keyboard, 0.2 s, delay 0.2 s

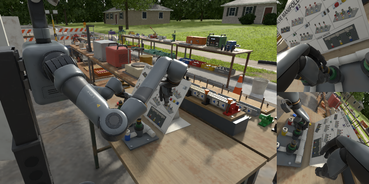R 134 388 798, -1 100 0, -12 0 99, 37, tips 16 20 123, 26 74 124, 6 74 125, -13 40 66. L -62 528 970, 0 100 0, -61 0 -79, 24, tips 17 -25 123, 25 -66 125, 6 -66 125, -13 -40 67. Base. Camera 665, 0 39 92, 100 0 0

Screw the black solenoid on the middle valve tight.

L> d1 r1 w1 e12 x4 thumb 0 -4 -1 index 0 2 -1 middle 0 4 -1
